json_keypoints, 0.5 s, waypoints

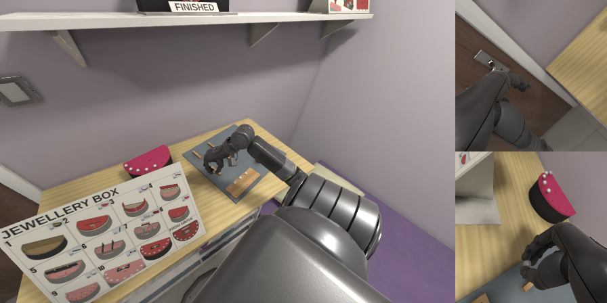R 375 -330 109, 0 1 -100, 84 54 1, 7, tips 16 35 124, 23 56 126, 7 56 125, -10 41 59, -22 41 54. L 658 377 280, -1 0 -100, -89 45 1, 96, tips 15 13 123, 23 -104 125, 6 -106 126, -10 -40 66, -21 -39 59. Base. Head -47 43. Camera 61 -61 629, 47 -54 -70, -73 -68 2
{"right": {"points": [374.0, -330.8, 229.4, 363.4, -337.1, 109.3, 385.7, -322.8, 109.5], "thumb": [15.6, 34.7, 124.4], "index": [23.4, 56.4, 125.5], "middle": [6.8, 56.0, 125.3], "ring": [-10.0, 41.4, 59.3], "little": [-21.9, 40.8, 54.0]}, "left": {"points": [659.1, 376.3, 400.4, 606.0, 403.1, 281.1, 709.3, 350.5, 279.7], "thumb": [14.7, 12.6, 122.8], "index": [23.3, -103.9, 124.9], "middle": [6.2, -106.2, 125.6], "ring": [-9.8, -39.9, 65.7], "little": [-21.3, -39.3, 59.5]}, "base": [0.0, 0.0, 0.000], "head": [-0.826, 0.755]}

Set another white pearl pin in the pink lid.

{"right": {"points": [543.4, -243.1, 253.4, 540.1, -246.3, 133.1, 555.7, -233.7, 134.0], "thumb": [15.7, 40.8, 122.6], "index": [22.8, 53.9, 124.7], "middle": [6.4, 53.2, 123.9], "ring": [-10.1, 41.4, 59.0], "little": [-21.6, 40.8, 54.0]}, "left": {"points": [659.6, 376.9, 400.5, 606.4, 403.5, 281.2, 709.8, 350.8, 279.8], "thumb": [14.8, 12.6, 122.7], "index": [23.3, -105.4, 125.0], "middle": [6.1, -106.4, 125.6], "little": [-21.1, -39.3, 59.4]}, "base": [-0.2, -0.1, 0.000]}
